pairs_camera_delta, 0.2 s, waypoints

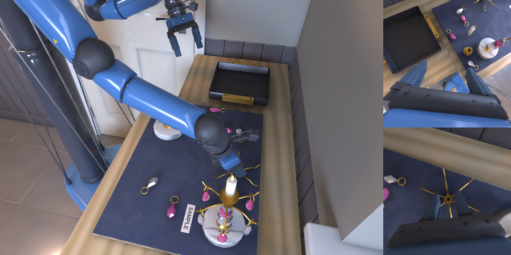R 140 121 763, 45 53 72, 29 67 -68, 36. L -10 -302 969, 32 89 33, -78 44 -44, 94. Base. Camera 668, 0 -71 -71

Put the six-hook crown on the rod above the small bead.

R: position x=+0 y=+2 z=+1 rotation rx=-0.2 ry=-0.3 rz=+0.2 grip=-36 | L: position x=+0 y=+0 z=+0 | base forward=+0 left=+0 turn_left=+0.0
